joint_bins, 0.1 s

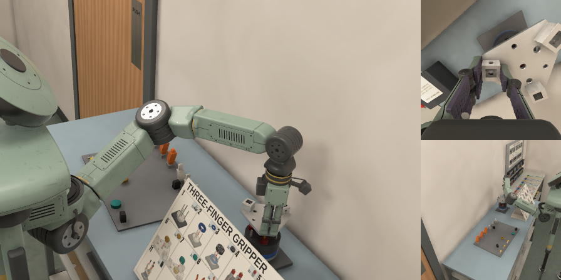R joints -23 116 82 86 65 99 -32, 704 -220 171, 1 1 -100, 57 82 1, 26. Torso joints 616. Base. Camera -15 -936 1014, 49 70 -52, 84 -53 9

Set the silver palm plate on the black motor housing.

128 127 129 129 129 127 128 31 128 128 128 128
